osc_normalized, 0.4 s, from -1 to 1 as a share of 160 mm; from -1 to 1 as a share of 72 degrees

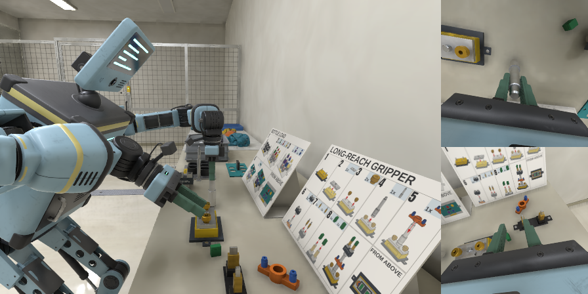R 544 -257 160, 82 7 -57, 8 -100 -1, 36. L 534 95 121, 0 0 -100, -9 100 0, 21. Base. Camera 632 -780 407, -8 98 -20, 100 8 1

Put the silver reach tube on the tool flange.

[0.000, 0.000, 0.000, 0.000, 0.000, 0.000, 0.34, 0.014, -0.256, 0.306, -0.001, 0.000, 0.039, 0.99, 0.000, 0.000, 0.000]
